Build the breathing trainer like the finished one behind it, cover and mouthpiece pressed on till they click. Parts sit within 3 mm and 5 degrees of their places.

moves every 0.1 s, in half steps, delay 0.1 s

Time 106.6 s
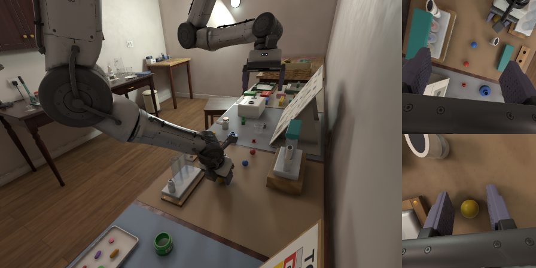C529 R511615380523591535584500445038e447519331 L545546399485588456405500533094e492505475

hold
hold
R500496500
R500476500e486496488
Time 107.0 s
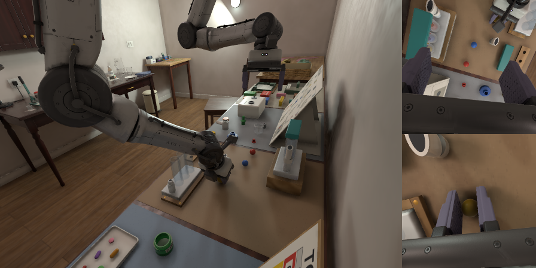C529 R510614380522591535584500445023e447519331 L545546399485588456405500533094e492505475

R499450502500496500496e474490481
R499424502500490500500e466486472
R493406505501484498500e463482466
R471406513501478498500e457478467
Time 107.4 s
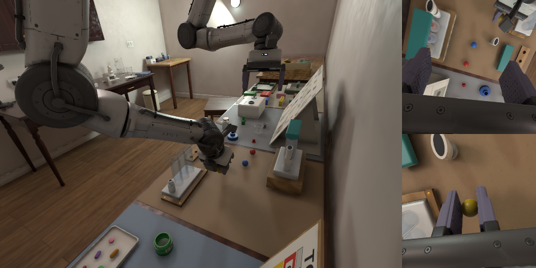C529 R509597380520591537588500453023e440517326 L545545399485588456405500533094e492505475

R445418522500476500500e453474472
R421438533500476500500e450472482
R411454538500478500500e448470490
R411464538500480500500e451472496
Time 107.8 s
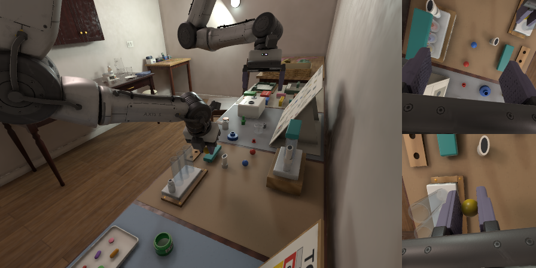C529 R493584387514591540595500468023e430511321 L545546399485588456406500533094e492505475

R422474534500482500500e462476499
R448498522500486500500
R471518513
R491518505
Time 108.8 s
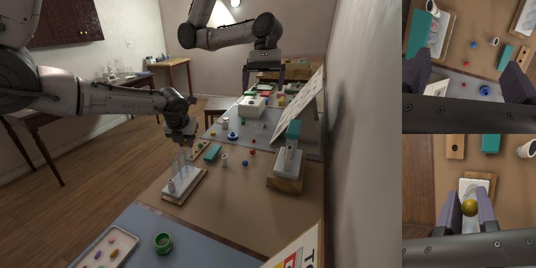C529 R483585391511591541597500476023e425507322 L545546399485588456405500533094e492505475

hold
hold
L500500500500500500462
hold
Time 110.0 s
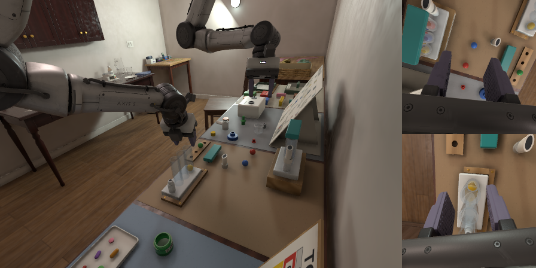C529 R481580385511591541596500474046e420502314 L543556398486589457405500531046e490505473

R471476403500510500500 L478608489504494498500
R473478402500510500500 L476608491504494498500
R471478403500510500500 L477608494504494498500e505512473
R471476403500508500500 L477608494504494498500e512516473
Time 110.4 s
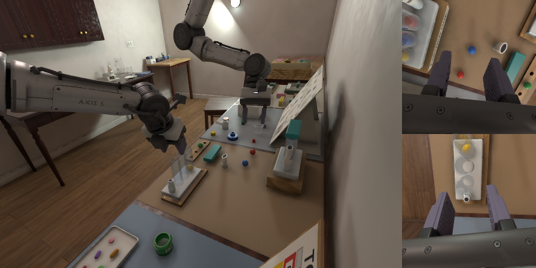C529 R474575365514591540594500467046e415490296 L538579396488590458404500527046e489507467

R471476403500510500500 L481604492503494500500e514520467
R470478402500510500500 L481592492503496500500e513520466
R469476403500510500500 L485570496501496498500e512516473
R470476405500510500500 L491542498501498498500e508508484
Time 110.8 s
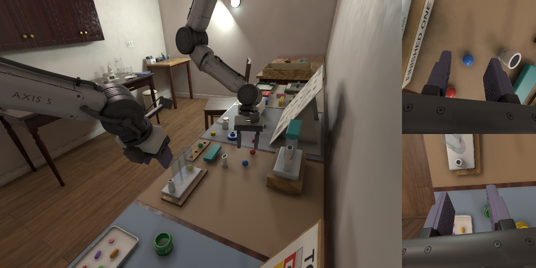C529 R468570344517591539592500460046e415474279 L534600395490591460403500523046e492511460

R470478408500510500500
R476482420500508500500 L500502500
R483486439500506500500
R490492463
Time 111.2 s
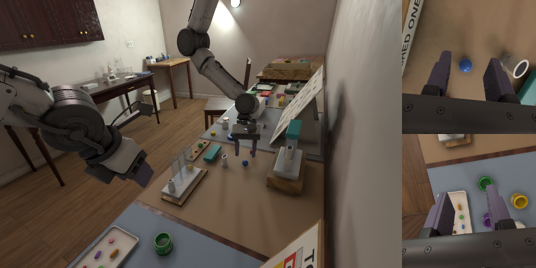C529 R462565325519591537589500454046e418460268 L533604394491591460403500523046e493512459

hold
R498500499
hold
hold
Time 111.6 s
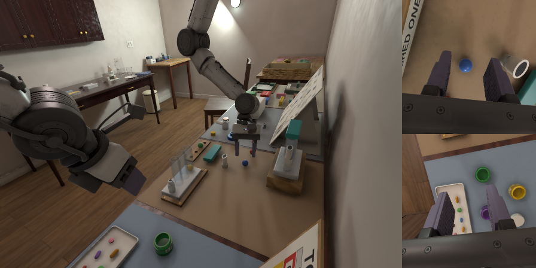C529 R461564322520591537588500453046e418458267 L533604394491591460403500523046e493512459

L500516500
L500532503500498500500
L502538501
L500536500
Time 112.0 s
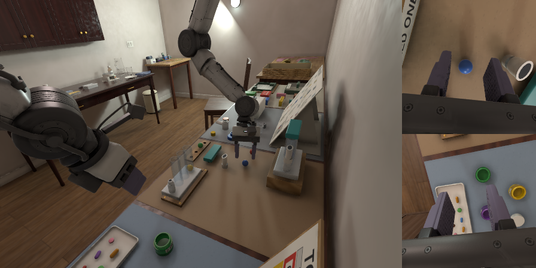C529 R461564322520591537588500453046e418458267 L533609395491591460402500522046e495513458

L500532500
L500528500
hold
L500504500
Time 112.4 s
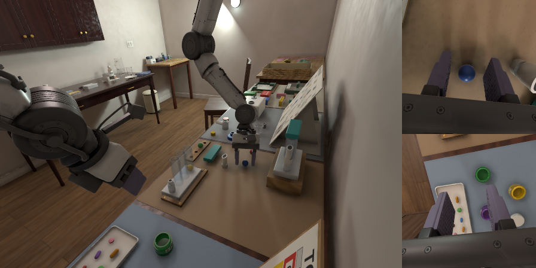C529 R461564322520591537588500453046e418458267 L533615395491591460402500522046e498515456

hold
hold
L500500500500500500474
hold
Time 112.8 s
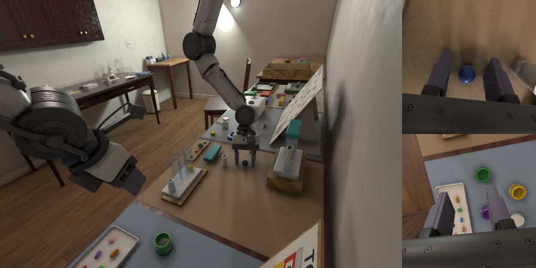C529 R461564322520591537588500453046e418458267 L533615395491591460402500522046e498515456

hold
hold
hold
hold
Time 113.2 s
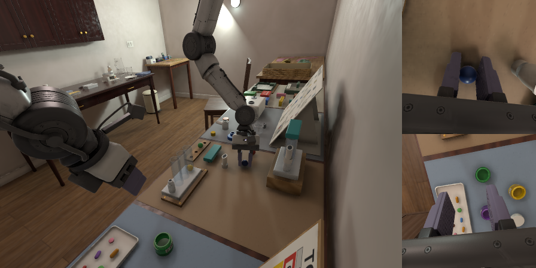C529 R461564322520591537588500453046e418458267 L533615395491591460402500522023e498515456

L500496500500500500496
L496476499500502500500
L487452497500504500500
L465434489500510500500
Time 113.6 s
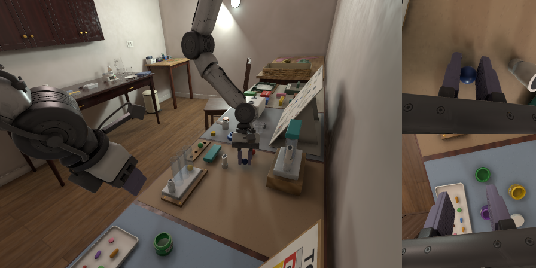C529 R461564322520591537588500453046e418458267 L531608394490591460403500524023e495513457

L440424481499516502500e448468522
L424422476499520502500e446464520
L421426476499520502500e447462516
L417428475499520502500
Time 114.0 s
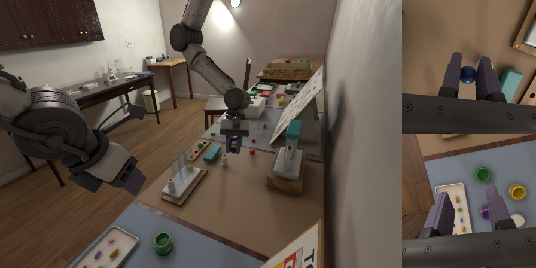C529 R461564322519591537588500453046e418458267 L518594390485591461407500536023e483505461

L412432474499522502500
L410436474497522500500
L409442471496522502500
L402462470497522503500
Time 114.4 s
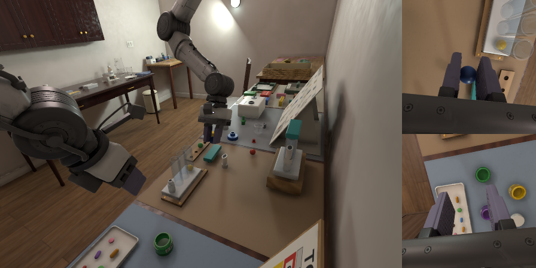C529 R461564322519591537588500453046e418458267 L498580385478590463414500551023e472496462

L401486469499522502500
L408508473499520502500e484490484
L424522478499516502500e497502485
L453532487499510502500
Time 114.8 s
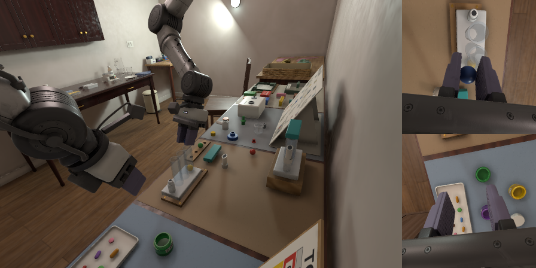C529 R461564322519591537588500453046e418458267 L479580379472590466422500563023e468493459

L477532494
L494522498500502500500
hold
hold
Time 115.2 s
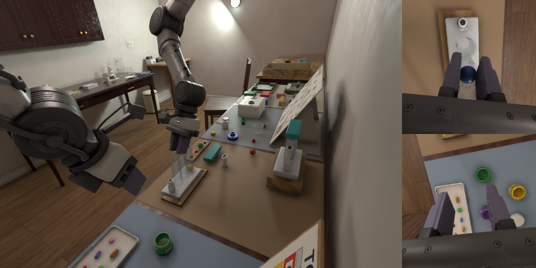C529 R461564322520591537588500453046e418458267 L476585378471590466424499564023e469495457

hold
L500500500500500500523
hold
hold
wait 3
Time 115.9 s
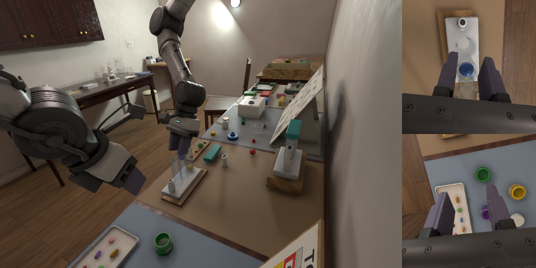C529 R461564322520591537588500453046e418458267 L476585378471590466424499564040e469495457

hold
hold
L507490504500498500500
L519474511500496500500
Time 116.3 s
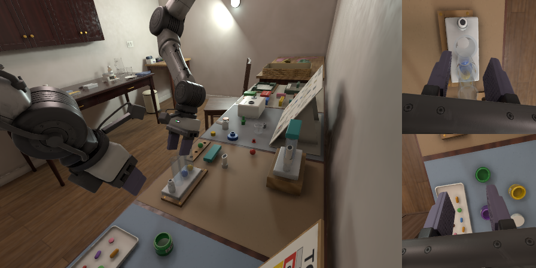C529 R461564322520591537588500453046e418458267 L476585378471590466423499564046e469495457

L545466524500490500500
L573468537501482498500
L594480547501476498500
L600498552503476500500e525510536
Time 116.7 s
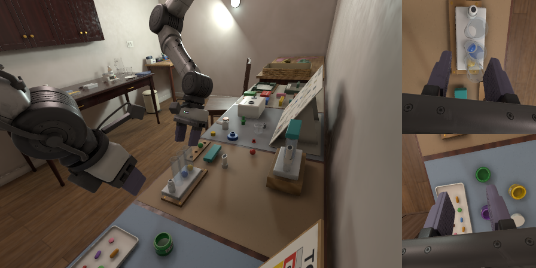C529 R461564322520591537588500453046e418458267 L488578384475590464417500556046e469493464

L600518549504476498500e535522529
L597536547503476497500
L592548546501476498500
L591552547503476500500
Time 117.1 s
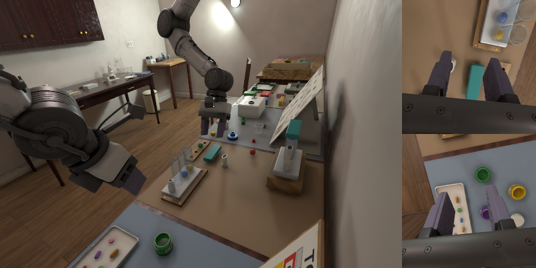C529 R461564322520591537588500453046e418458267 L511584396483591461408499539046e478498469

L592554546503476500500
L589554546501476498500
L588554545503476497500
R500500500 L585552545504478498500e551530504
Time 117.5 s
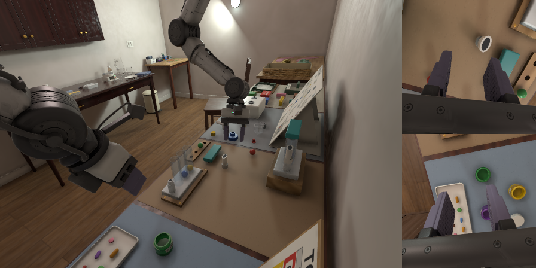C529 R461564322520591537588500453046e418458267 L531596406491591460402500521046e487505469

L576546540503480500500
L560534532501484498500
L534520518501490498500
L515508507
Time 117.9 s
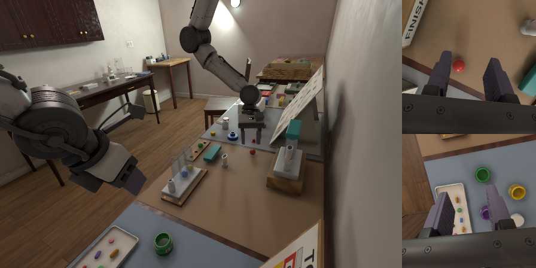C529 R461564322520591537588500453046e418458267 L543603412496592461401500510046e496510470

hold
L500500500
hold
hold
L498516499
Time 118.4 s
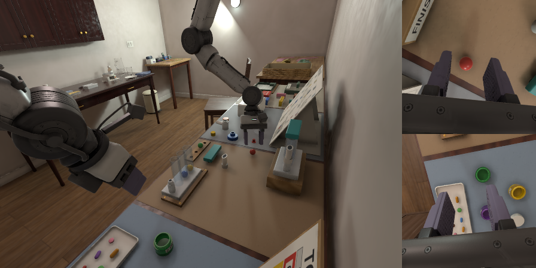C529 R461564322520591537588500453046e418458267 L544604412496592461400500510046e496510470

L498532499
L498540499
L500538500
L500534500
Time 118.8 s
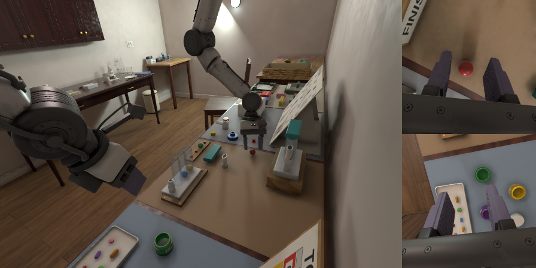C529 R461564322520591537588500453046e418458267 L544611412496592461400500510046e499512467

L500528500
L500516500
hold
hold
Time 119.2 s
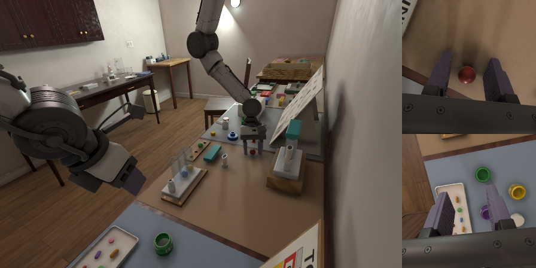C529 R461564322520591537588500453046e418458267 L544615412496592461400500510046e501514466

L499498502500500500475
hold
hold
hold
hold
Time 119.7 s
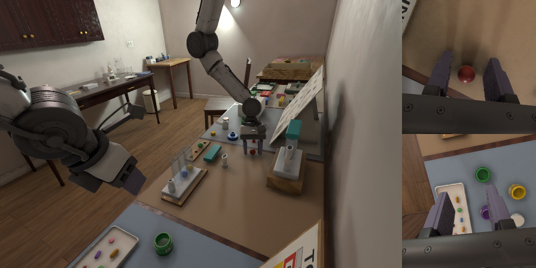C529 R461564322520591537588500453046e418458267 L544615412496592461400500510031e501514466

hold
hold
L500500500500500500496
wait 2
L500498500
L495478496500502500500
